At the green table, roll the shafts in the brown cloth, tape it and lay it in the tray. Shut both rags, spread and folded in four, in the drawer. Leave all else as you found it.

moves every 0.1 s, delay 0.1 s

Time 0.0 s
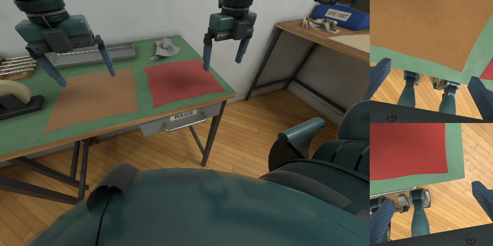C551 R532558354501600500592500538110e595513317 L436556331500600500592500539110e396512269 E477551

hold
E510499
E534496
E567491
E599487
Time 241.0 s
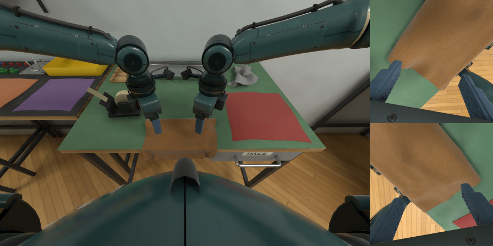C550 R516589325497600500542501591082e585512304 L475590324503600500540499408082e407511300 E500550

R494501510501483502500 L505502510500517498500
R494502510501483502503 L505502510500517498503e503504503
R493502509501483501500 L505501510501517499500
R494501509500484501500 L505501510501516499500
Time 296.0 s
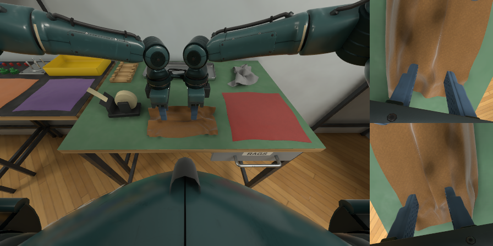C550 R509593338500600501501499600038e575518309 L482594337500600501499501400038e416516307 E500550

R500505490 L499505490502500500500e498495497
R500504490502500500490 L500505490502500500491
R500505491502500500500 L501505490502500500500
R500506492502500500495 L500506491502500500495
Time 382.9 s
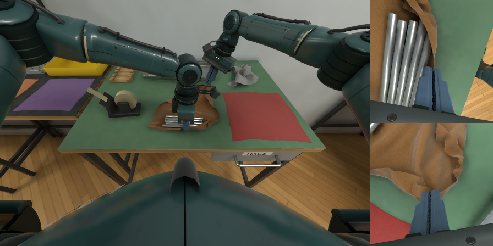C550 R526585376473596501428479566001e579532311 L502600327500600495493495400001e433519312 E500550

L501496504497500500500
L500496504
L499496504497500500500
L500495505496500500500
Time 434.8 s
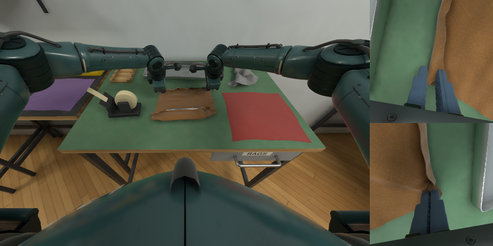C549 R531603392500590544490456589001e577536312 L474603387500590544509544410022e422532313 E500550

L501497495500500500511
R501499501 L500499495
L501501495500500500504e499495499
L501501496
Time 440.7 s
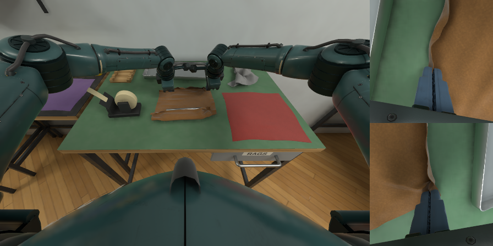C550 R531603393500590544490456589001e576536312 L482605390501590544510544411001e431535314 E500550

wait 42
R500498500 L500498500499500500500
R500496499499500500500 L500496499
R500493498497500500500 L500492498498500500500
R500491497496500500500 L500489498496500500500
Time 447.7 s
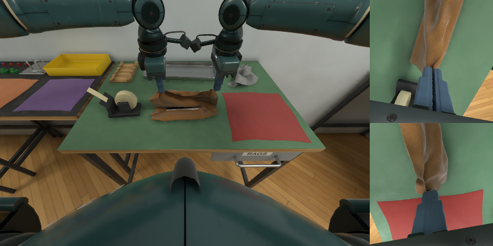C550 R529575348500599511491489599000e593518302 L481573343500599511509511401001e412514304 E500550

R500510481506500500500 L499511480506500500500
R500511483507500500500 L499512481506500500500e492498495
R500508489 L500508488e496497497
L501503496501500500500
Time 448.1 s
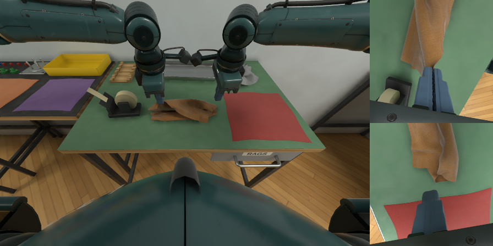C550 R529579340500598520491480598000e597518300 L480578334500598520509520402001e409513302 E500550

hold
hold
hold
hold
R500501500 L500501499501500500500
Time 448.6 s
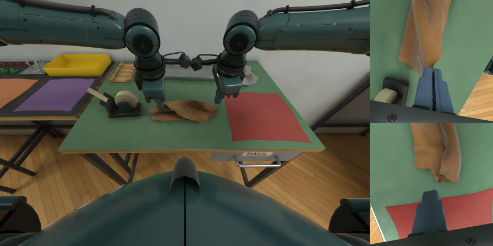C550 R529579340500598520491480598000e597518300 L480578334500598520509520402001e409513303 E500550

R499502499499500500510 L500503497
R498503498498500500508 L500505495502500500500
R498505498498500500508 L500508492503500500500
R497506497497500500500 L499510491505500500500
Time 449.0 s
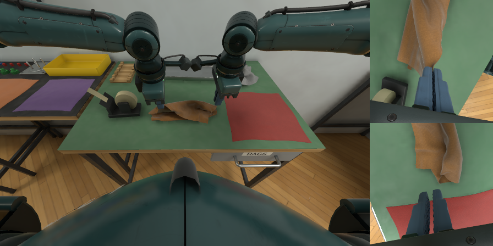C550 R529580339500598518491482598006e597519300 L481580332500597522509522403001e409513302 E500550

R497507497497500500508 L499511490505500500500
R497507497497500500500 L499512490505500500500
R497507497497500500505 L500513490505500500500
R497507496497500500500 L500513490505500500500
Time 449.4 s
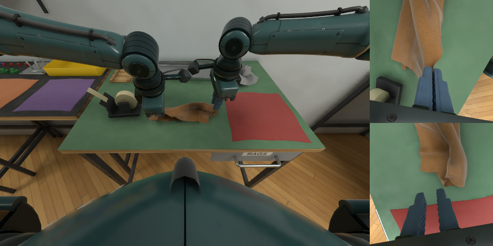C550 R527583338500599514491486599021e595520302 L480585328500595530509530405001e408514302 E500550

R497507496497500500505 L500513491505500500500
R498507496497500500500 L500514492504500500500
R498507496498500500504 L500514492503500500500
R498507496498500500500 L500515493503500500500
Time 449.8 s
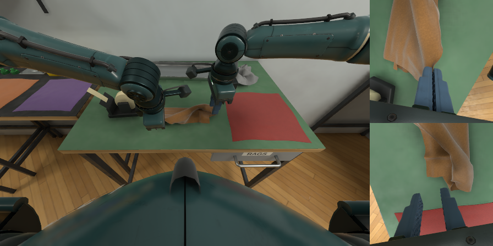C550 R526586337500600509491491599030e594522303 L480591324500593536509536407001e409517304 E500550

R498508496498500500505 L500515494503500500500
R498508496 L499515494502500500500e505506504
R498507496499500500503 L499515493502500500500e505505504
R499506496499500500500 L500514494503500500500e505505504
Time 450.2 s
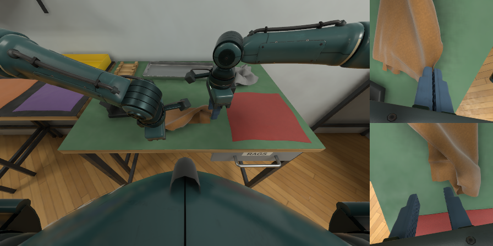C550 R525590335500600507491493599038e594524303 L480598321500592539509539408001e411519306 E500550

R499506497498500500500 L500512495
R499504498 L500508497501500500500
R499502499 L500505499501500500500
L500503499
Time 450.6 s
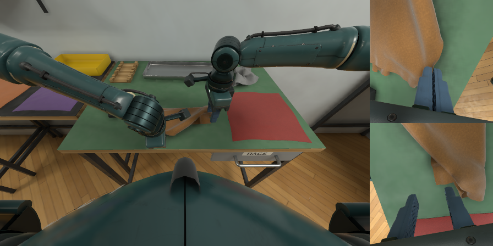C550 R525591334500600505491495599038e593524304 L480602319500591542509541409001e412521307 E500550

hold
hold
hold
hold
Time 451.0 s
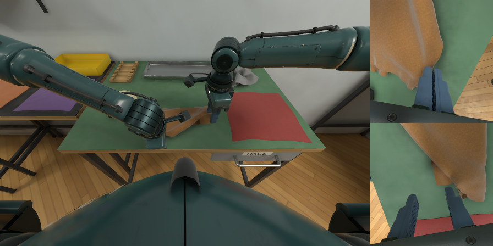C550 R525592334500600505491495599038e593524304 L480602319500591542509542410001e412521307 E500550

hold
hold
hold
hold
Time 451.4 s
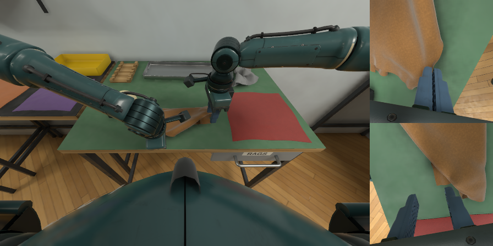C550 R525592334500600505491495599038e593524304 L480602319500591542509542410001e412521307 E500550

hold
hold
hold
hold
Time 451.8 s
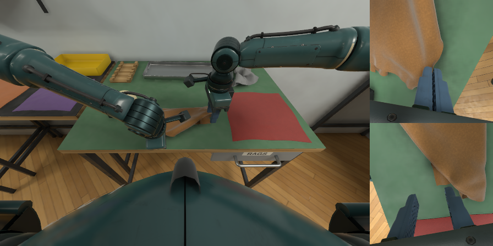C550 R525592334500600505491495599038e593524304 L480602319500591542509542410001e412521307 E500550

hold
hold
hold
hold
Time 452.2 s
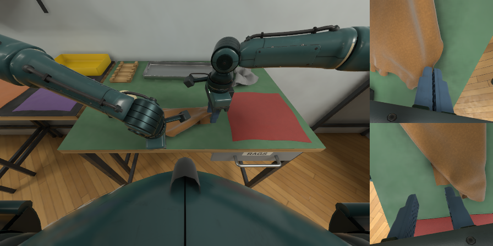C550 R525592334500600505491495599038e593524304 L480602319500591542509542410001e412521307 E500550

hold
hold
hold
hold
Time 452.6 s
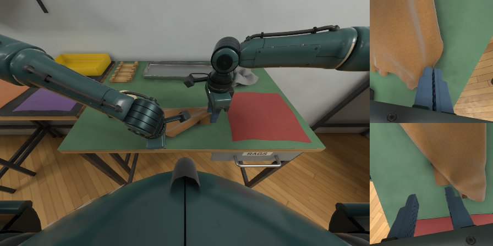C550 R525592334500600505491495599038e593524304 L480602319500591542509542410001e412521307 E500550

hold
hold
hold
hold
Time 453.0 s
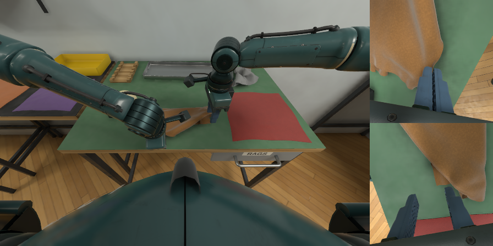C550 R525592334500600505491495599038e593524304 L480602319500591542509542410001e412521307 E500550

hold
hold
hold
hold
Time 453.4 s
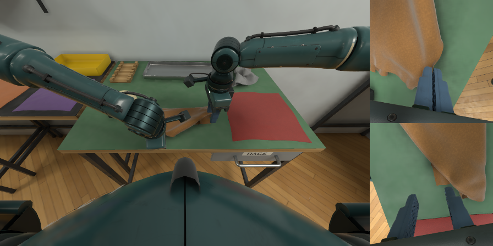C550 R525592334500600505491495599038e593524304 L480602319500591542509542410001e412521307 E500550

hold
hold
hold
hold
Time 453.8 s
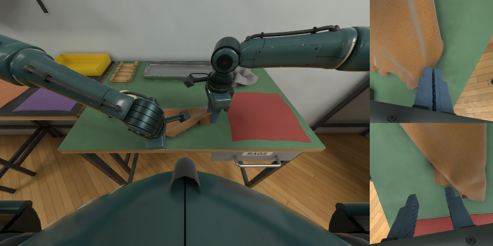C550 R525592334500600505491495599038e593524304 L480602319500591542509542410001e412521307 E500550

hold
hold
hold
hold
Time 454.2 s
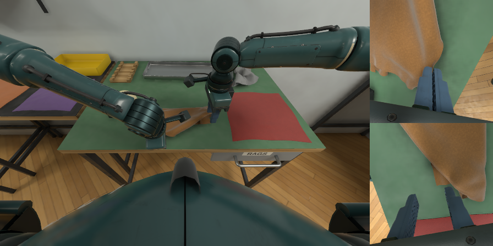C550 R525592334500600505491495599038e593524304 L480602319500591542509542410001e412521307 E500550

hold
hold
hold
hold
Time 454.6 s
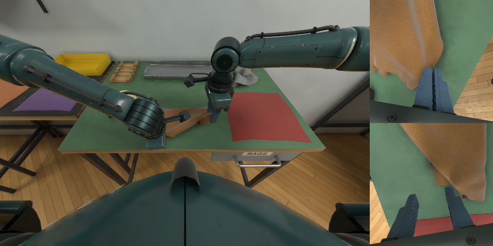C550 R525592334500600505491495599038e593524304 L480602319500591542509542410001e412521307 E500550

hold
hold
hold
hold
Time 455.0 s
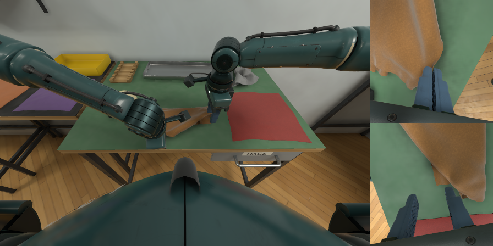C550 R525592334500600505491495599038e593524304 L480602319500591542509542410001e412521307 E500550

hold
hold
hold
hold
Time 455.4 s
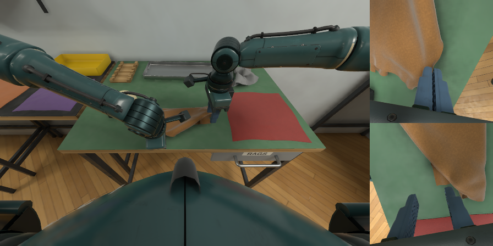C550 R525592334500600505491495599038e593524304 L480602319500591542509542410001e412521307 E500550

hold
hold
hold
hold
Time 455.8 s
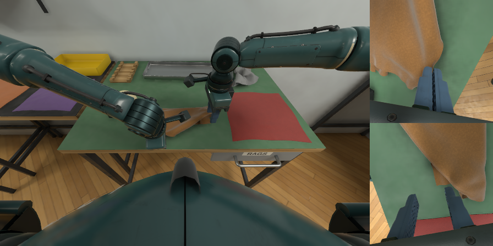C550 R525592334500600505491495599038e593524304 L480602319500591542509542410001e412521307 E500550

hold
hold
hold
hold
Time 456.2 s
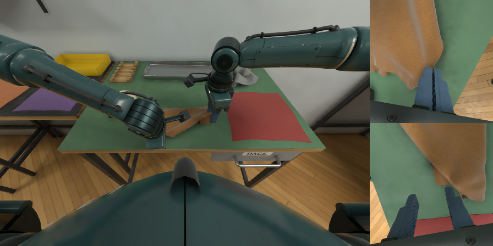C550 R525592334500600505491495599038e593524304 L480602319500591542509542410001e412521307 E500550

hold
hold
hold
hold
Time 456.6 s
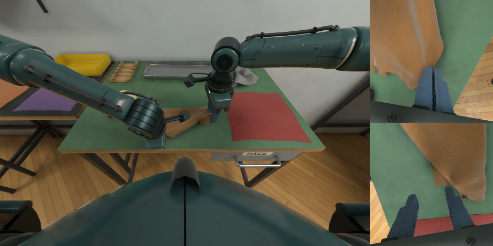C550 R525592334500600505491495599038e593524304 L480602319500591542509542410001e412521307 E500550

hold
hold
hold
hold
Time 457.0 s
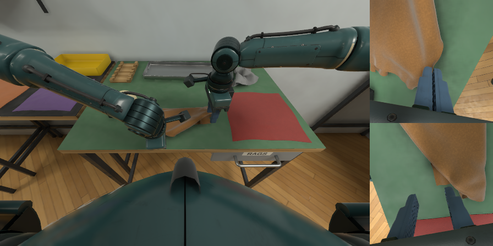C550 R525592334500600505491495599038e593524304 L480602319500591542509542410001e412521307 E500550

hold
R500502501500500500497
R500504502499500500489
R499507504498500500500
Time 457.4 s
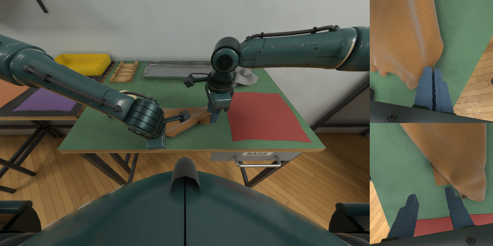C550 R525592334500600505491495599031e593525304 L480602319500591542509542410001e412521307 E500550

R499509506498500500489
R499511507498500500500
R499512507498500500490e494504504
R499513506498500500500
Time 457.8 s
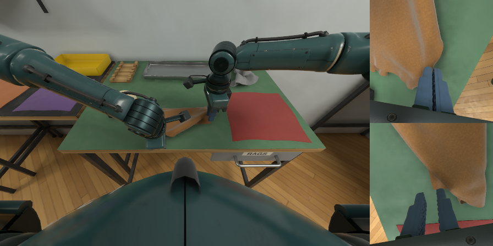C550 R524596336500600502491498600012e591527306 L480602319500591542509542410001e412521307 E500550

R499513505
R499513504 L500500500
R500512503500500500493
R500509501
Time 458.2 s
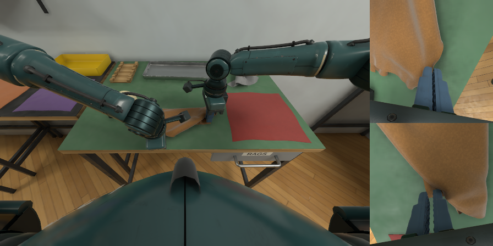C550 R524602338500600500491500600003e590531307 L480602319500591542509542410001e412522307 E500550

R500506501
hold
R500501500
hold
